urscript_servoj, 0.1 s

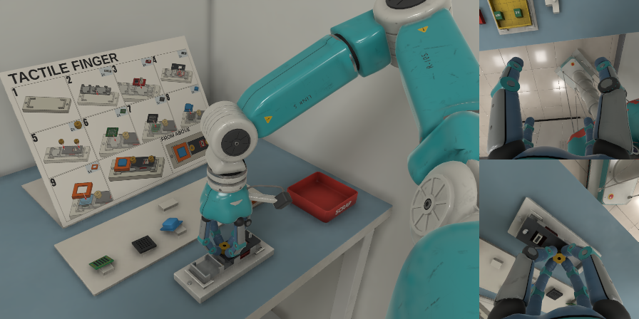R joints 18 111 -41 123 -85 59 162, 288 -496 50, 0 -1 -100, 72 70 0, 14, tips 0 -13 123, 14 0 123, 0 14 123, -13 0 123. L joints 106 18 -66 74 -77 100 -9, 416 -49 260, 0 0 -100, 0 -100 0, 126, tips 0 73 123, 73 0 123, 0 -73 123, -73 0 123. Torso joints 472. Camera 208 36 536, 10 -85 -51, -99 -14 4
servoj([0.3078, 1.9379, -0.7212, 2.1528, -1.4777, 1.0264, 2.8328]) # right
rq_move(227) # right
set_thumb([0.000, -0.013, 0.123]) # right
set_index([0.014, 0.000, 0.123]) # right
set_middle([0.000, 0.014, 0.123]) # right
set_ring([-0.013, 0.000, 0.123]) # right
servoj([1.8563, 0.3142, -1.1503, 1.2998, -1.3458, 1.7472, -0.1635]) # left
rq_move(0) # left
set_thumb([0.000, 0.073, 0.123]) # left
set_index([0.073, 0.000, 0.123]) # left
set_middle([0.000, -0.073, 0.123]) # left
set_ring([-0.073, 0.000, 0.123]) # left
set_torso([0.472])

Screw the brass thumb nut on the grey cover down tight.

servoj([0.3068, 1.9364, -0.7190, 2.1544, -1.4784, 1.0291, 2.9345]) # right
rq_move(255) # right
set_thumb([0.000, -0.007, 0.120]) # right
set_index([0.005, -0.001, 0.119]) # right
set_middle([-0.001, 0.006, 0.119]) # right
set_ring([-0.004, -0.001, 0.119]) # right
